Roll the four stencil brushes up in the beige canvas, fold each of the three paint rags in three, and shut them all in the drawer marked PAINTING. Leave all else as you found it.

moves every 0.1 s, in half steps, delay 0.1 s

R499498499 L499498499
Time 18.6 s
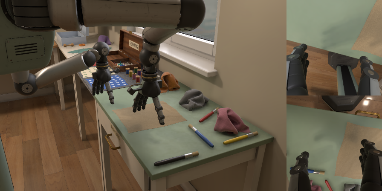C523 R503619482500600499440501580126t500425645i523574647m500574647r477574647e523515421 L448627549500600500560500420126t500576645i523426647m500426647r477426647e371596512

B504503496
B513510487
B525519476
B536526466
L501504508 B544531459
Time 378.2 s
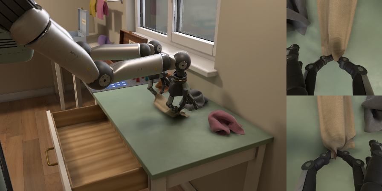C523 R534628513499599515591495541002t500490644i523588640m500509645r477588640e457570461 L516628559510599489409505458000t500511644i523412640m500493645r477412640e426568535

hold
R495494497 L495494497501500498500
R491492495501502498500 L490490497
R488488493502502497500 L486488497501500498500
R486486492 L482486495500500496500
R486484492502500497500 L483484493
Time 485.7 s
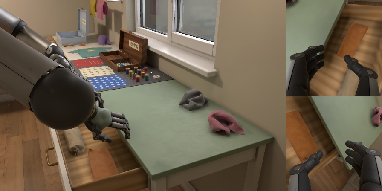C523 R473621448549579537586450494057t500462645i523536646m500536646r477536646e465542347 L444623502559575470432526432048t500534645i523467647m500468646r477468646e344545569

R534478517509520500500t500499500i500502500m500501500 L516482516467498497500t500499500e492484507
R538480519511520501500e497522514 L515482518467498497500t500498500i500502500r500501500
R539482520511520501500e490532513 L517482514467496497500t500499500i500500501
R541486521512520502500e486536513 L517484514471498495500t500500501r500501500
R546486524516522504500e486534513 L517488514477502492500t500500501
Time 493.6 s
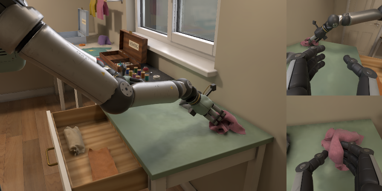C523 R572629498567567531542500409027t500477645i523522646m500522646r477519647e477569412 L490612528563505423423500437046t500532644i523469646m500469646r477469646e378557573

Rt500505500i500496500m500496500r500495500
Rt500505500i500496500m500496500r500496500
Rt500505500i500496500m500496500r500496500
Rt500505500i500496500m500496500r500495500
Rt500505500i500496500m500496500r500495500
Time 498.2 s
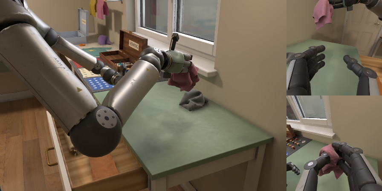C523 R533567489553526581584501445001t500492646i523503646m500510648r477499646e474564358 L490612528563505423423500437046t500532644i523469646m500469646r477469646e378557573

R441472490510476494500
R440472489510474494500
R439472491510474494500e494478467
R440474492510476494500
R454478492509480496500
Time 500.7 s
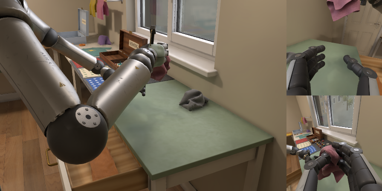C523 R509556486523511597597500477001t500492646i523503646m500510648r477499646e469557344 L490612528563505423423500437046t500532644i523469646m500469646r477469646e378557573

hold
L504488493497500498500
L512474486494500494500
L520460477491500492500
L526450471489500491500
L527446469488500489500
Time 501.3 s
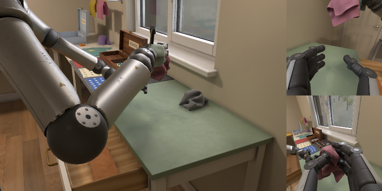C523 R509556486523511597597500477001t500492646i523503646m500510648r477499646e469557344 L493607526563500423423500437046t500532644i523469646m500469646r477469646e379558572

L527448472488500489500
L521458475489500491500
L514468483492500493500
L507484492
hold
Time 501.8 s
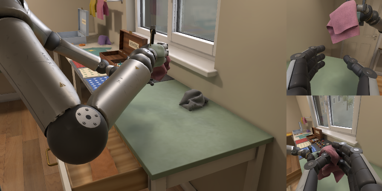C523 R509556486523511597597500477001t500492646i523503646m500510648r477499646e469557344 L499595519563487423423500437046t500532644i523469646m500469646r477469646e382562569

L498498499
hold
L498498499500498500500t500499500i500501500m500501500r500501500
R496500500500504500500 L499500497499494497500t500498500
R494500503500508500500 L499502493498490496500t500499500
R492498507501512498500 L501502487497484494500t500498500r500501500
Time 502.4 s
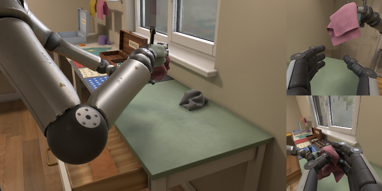C523 R509557486524511596597500476001t500492646i523503646m500510648r477499646e469557344 L500594519564486425424500435045t500532644i523469646m500469646r477469646e381562569

R491498508501516498500 L503502486496478491500t500495500i500503500m500502500r500503500
R489498507500518500500 L503504486496476491500t500500501i500500501m500499500r500501500
R489498507500520500500 L504502484496476491500t500497500i500502500m500502500r500502500
R489498507500520500500 L504504484496476491500t500501500i500501500e486530472
R491500508500518500500 L504504484495476493500t500499500m500501500e490530469
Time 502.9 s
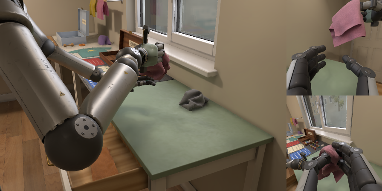C523 R507556488538510592592500462001t500492646i523503646m500510648r477499646e466564348 L502595516576478439438503422042t500530645i523471647m500470646r477471646e375570563

R491498508500518500500 L504504484495476493500m500501500e490532465
R489500507500518500500 L503504486496476491500i500501500r500501500e490534460
R489498507500518500500 L503504486496476491500t500498500e494536458
R491498508500518500500 L504504484496474491500t500495499i500503500m500502500r500503500e496536454
R491500508500518500500 L505502482496476491500t500499500i500501500r500501500
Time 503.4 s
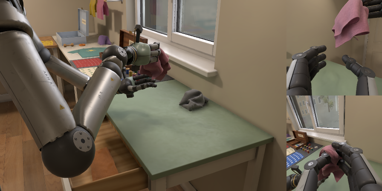C523 R505556491553511584585500447001t500492646i523503646m500511648r477499646e460574356 L503597512586470458457504410039t500529645i523472646m500472646r477472646e372579553

R489500507502518501500 L506502485495476493500t500497499i500502500m500501500r500501500
R488500509501518498500 L506504485494476490500t500501500m500501500
R491498508501520498500 L504504484496476491500r500501500
R491498508500520500500 L505504482495476493500t500499500
R489500507499518502500 L506504485495476493500t500496499i500502499m500501500r500502499
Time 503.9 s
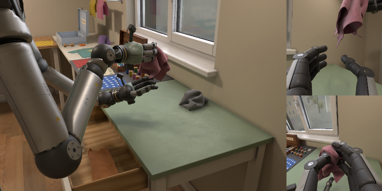C523 R503556493566510574574500433001t500492646i523503646m500511648r477499646e449587371 L505598509590461479478502402035t500526644i523474646m500473646r477474646e373587539

R492502507500514500500 L505504487497480494500t500501500i500499500m500499500r500499500
R494502503500510500500 L501502489498486495500i500500501m500501500r500500501
R497498501498506499500 L501500494t500502501i500500501r500500501
R498496499
hold
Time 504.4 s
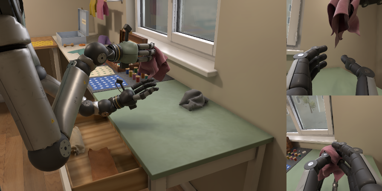C523 R502557494574511566566500425001t500492646i523503646m500511648r477499646e439593384 L507599506590456494493500400035t500527644i523474647m500474646r477474647e375592527

L498498499
hold
hold
hold
hold
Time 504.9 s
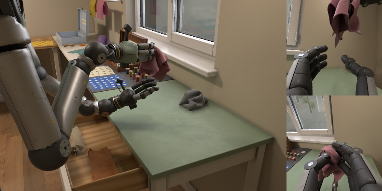C523 R502556494574511566566500425001t500492646i523503646m500511648r477499646e439593384 L507599506590456494493500400035t500527645i523475647m500475646r477475647e375592527

hold
hold
hold
hold
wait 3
L501492498
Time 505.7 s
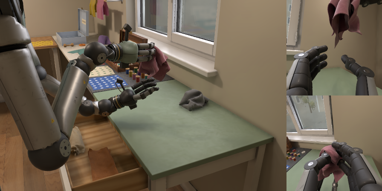C523 R502556494574511566566500425001t500492646i523503646m500511648r477499646e439593384 L507599506590456494493500400035t500527645i523475647m500475646r477475647e375592527

L504486498t500499500i500501500r500501500
L506480497t500498499i500502499r500502499
L509478496t500494499i500504499m500502500r500504499
L510476494t500499500i500501500m500502501r500501500
L510474494t500498500i500501500m500501500r500501500
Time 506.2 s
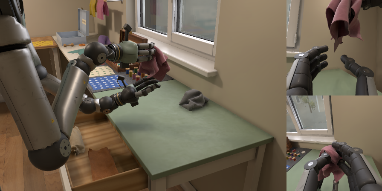C523 R502556494574511566566500425001t500492646i523503646m500511648r477499646e439593384 L509595506590456494493500400031t500524644i523477646m500475646r477477646e375592528

L510474494t500501500i500499500m500501500r500499500
L509476496m500501500
L507480495e510496506
L505484496e511496504
Le506498501
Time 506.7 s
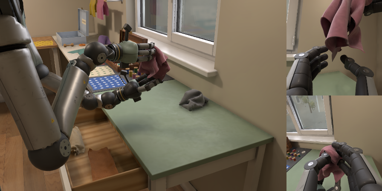C523 R502556494574510566566500425001t500492646i523503646m500511648r477499646e439593384 L512589505590456494493500400030t500525644i523477646m500477646r477477646e377591530

L498498499
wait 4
L497498501
hold
hold
hold
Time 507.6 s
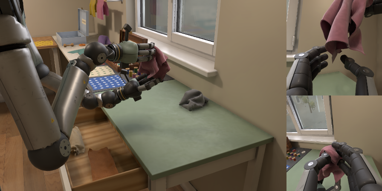C523 R502556494574511566566500425001t500492646i523503646m500511648r477499646e439592384 L512588505590456494493500400030t500525644i523477646m500477646r477477646e378590530

Lt500498500i500503500m500503500r500503500
Lt500496500i500504500m500505500r500504500
hold
Lt500496500i500504500m500505500r500504500
Lt500496500i500504500m500505500r500504500
Li500504500m500505500r500504500
Lt500496500i500504500m500505500r500504500
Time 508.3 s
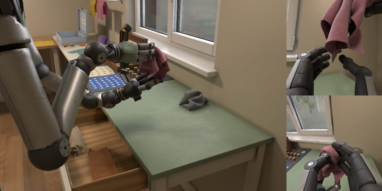C523 R502556494574511566566500425001t500492646i523503646m500511648r477499646e439592384 L512588505590456494493500400020t500520644i523482646m500483647r477482646e378590530

Li500504500m500505500r500504500
Lt500497500i500504500m500505500r500504500
Lt500497500i500504500m500505500r500504500
Lt500497501i500504500m500505500r500504500
Lt500497501i500504500m500505500r500504500
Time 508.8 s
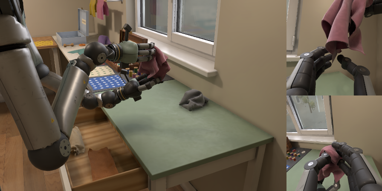C523 R502556494574511566566500425001t500492646i523503646m500511648r477499646e439592384 L512588505590456494493500400008t500516644i523487646m500490647r477487646e378590530

Lt500496500i500504500m500505500r500504500
Lt500495500i500504500m500505500r500504500
Lt500495500i500504500m500505500r500504500
Lt500495500i500505500m500505500r500504500
Lt500494499i500505500m500505499r500505500
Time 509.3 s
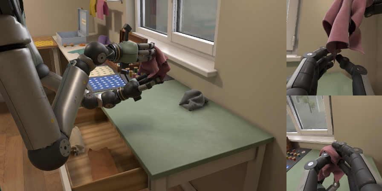C523 R502556494574511566566500425001t500492646i523503646m500511648r477499646e439592384 L512588505590456494493500400000t500513646i523493646m500495648r477493646e378590530

Lt500497499i500505500m500504498r500505500
Li500505500r500505500
Lt500494498i500501500m500506498r500500499
Lt500490496i500501499m500508497r500501499
Lt500488495i500502498m500509496r500501498
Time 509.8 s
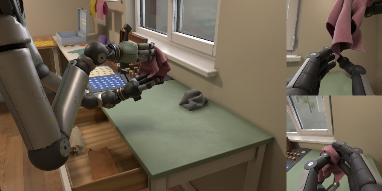C523 R502556494574511566566500425001t500492646i523503646m500511648r477499646e439592384 L512588505590456494493500400000t500512646i523499647m500495648r477498646e378590530

hold
Li500501499
hold
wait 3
R506500497500496500500 L496494500500502504500
R518502492500490500500e548478451 L494490503501506510500
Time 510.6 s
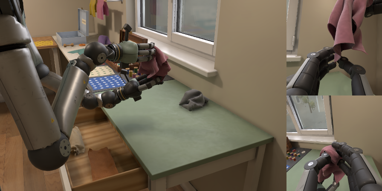C523 R502557495574511566567500425001t500492646i523503646m500511648r477499646e439592384 L512588505590457494493500400000t500511646i523500645m500494648r477500644e378590530

R528502486501486498500e568462424 L491484504503510515500
R538504482503482499500 L490480506504512521500
R540506481502480501500 L489478507503512523500
R540508481500478500500 L488478509503514523500
R538506482500478500500 L488476509505514524500
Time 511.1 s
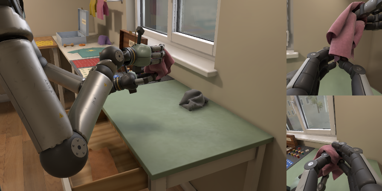C523 R511558491564510576577500436001t500492646i523503646m500511648r477499646e454582366 L510584506595473484484500401000t500511646i523500645m500494648r477500644e372585543

R534506485500478500500 L486474508505514524500
R527504488500480500500 L484472507505514524500
R521506491500480500500 L484470507506514522500
R516504493500482500500 L484468507509514521500e499446559
R509504496500484500500 L483464506509514521500e503442559
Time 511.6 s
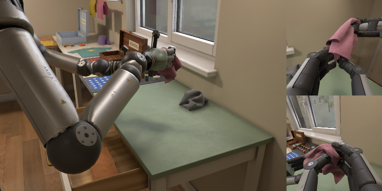C523 R519561488548510587587500452001t500492646i523503646m500511648r477499646e464569353 L506578508596495471471501404000t500510646i523500645m500494648r477500644e368574559

R503504499500484500500 L482460504509514521500
R500504500500484500500 L482458504511514522500
R500502500500484500500 L484458505512516520500
R500504500500484500500 L482460504510516519500
R500504500500484500500 L481460505509514521500
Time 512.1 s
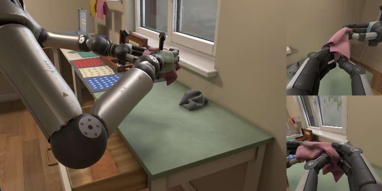C523 R520562488535510593594500465001t500492646i523503646m500511648r477499646e468564350 L502568509590517459458503409000t500510646i523500645m500494648r477500644e369558573

R497504501500484500500 L482458504511514522500
R497504501500484500500 L482458504511514522500
R498504499500484500500 L484460505511514522500
R500502500500488500500 L486468504508512518500
R498502499498492499500 L490476501507508513500
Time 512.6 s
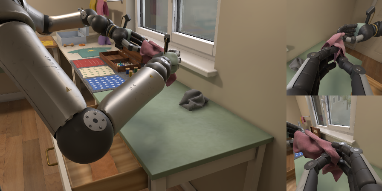C523 R520564488521510597598501479001t500492646i523503646m500511648r477499645e471561350 L497558510579538451447501415000t500510646i523500645m500494648r477500644e374544581

L491488500
R498498499501498498500
hold
hold
hold
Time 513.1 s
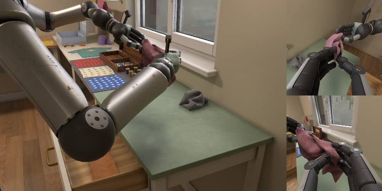C523 R520564489518510598598500482001t500492646i523503646m500511648r477499645e472560350 L496556511576542450445500416000t500510646i523500645m500494648r477500644e376540582

hold
hold
hold
L498498499
hold
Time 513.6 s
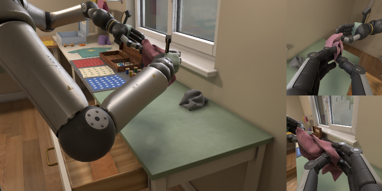C523 R520564489518510598598500482001t500492646i523503646m500511648r477499645e472560350 L496556511576542450445500416000t500510646i523500645m500494648r477500644e376540582

hold
hold
hold
hold
hold
hold
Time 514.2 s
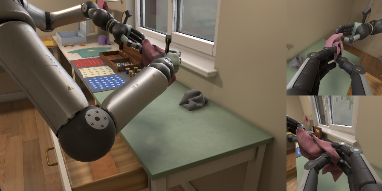C523 R520564489518510598598500482001t500492646i523503646m500511648r477499645e472560350 L496556511576542450445500416000t500510646i523500645m500494648r477500644e376540582

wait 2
R498500499497500501500 L498492499499502502500
R498502499492498502500 L498484499501502503500
R498504499487496502500 L498476499502502504500
R498506499483496502500 L498470499502502504500
R498508499480496503500 L498468499502504504500
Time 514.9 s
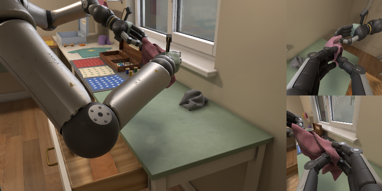C523 R520565489516517597599500484001t500492646i523503646m500511648r477499645e473559351 L496553511574544450444500417000t500510646i523500645m500494648r477500644e378539582

R497508501482496504500 L498468499502504504500e525500496
R498506499486496504500 L498472499503502502500e528520486
R498502499489496503500 L498482499502502501500e526528483
R498500499 L498490499e516518488
Le509506496
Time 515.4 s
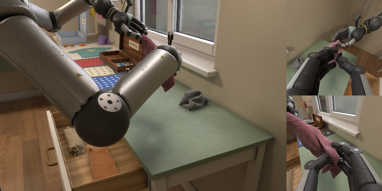C523 R520567489512531594599500487001t500492646i523503646m500511648r477499645e478554352 L496546511572547449442500419000t500510646i523500645m500494648r477500644e384541581

hold
hold
hold
hold
Rt500508496i500500499m500492497r500500499
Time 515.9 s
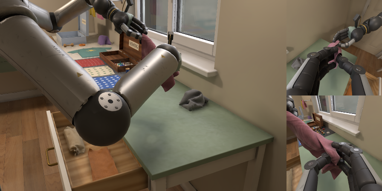C523 R520568489512531594599500487001t500492646i523503646m500511648r477499645e479554353 L496546511572547449442500419000t500510646i523500645m500494648r477500644e384541580

Rt500496498i500510501m500502498r500512501
Rt500482499i500523501m500513498r500520501
Rt500476500i500526501m500517498r500525501
Rt500478501m500517500
Rm500511500r500516500
